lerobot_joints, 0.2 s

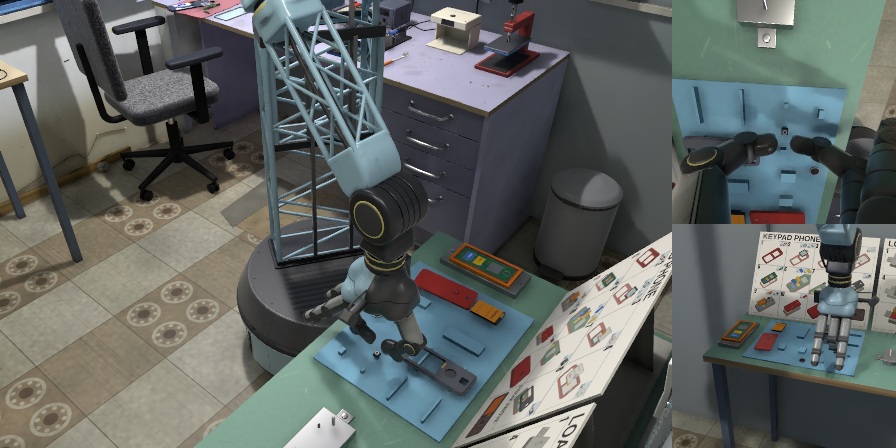R joints 32 84 37 76 115 -42 -6, 801 -120 41, 0 -1 -100, -81 -58 0, 14, tips 0 -20 158, 30 122 159, 0 17 160, -30 125 157. Torso joints 788. Camera 1421 -355 798, -77 20 -61, 26 97 0
{"j1.pos": 31.8, "j2.pos": 84.0, "j3.pos": 37.4, "j4.pos": 75.8, "j5.pos": 115.2, "j6.pos": -42.4, "j7.pos": -5.8, "grip.pos": 9, "thumb_x.pos": 0.0, "thumb_y.pos": -19.8, "thumb_z.pos": 157.9, "index_x.pos": 30.3, "index_y.pos": 122.5, "index_z.pos": 159.0, "middle_x.pos": 0.0, "middle_y.pos": 17.4, "middle_z.pos": 160.2, "ring_x.pos": -30.3, "ring_y.pos": 124.5, "ring_z.pos": 157.0, "t1.pos": 788.1}

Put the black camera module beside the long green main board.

{"j1.pos": 31.7, "j2.pos": 85.0, "j3.pos": 37.0, "j4.pos": 75.1, "j5.pos": 114.8, "j6.pos": -42.0, "j7.pos": -5.8, "grip.pos": 9, "thumb_x.pos": 0.0, "thumb_y.pos": -20.1, "thumb_z.pos": 158.0, "index_x.pos": 30.3, "index_y.pos": 125.1, "index_z.pos": 156.5, "middle_x.pos": 0.0, "middle_y.pos": 17.5, "middle_z.pos": 160.1, "ring_x.pos": -30.3, "ring_y.pos": 124.4, "ring_z.pos": 156.9, "t1.pos": 788.0}
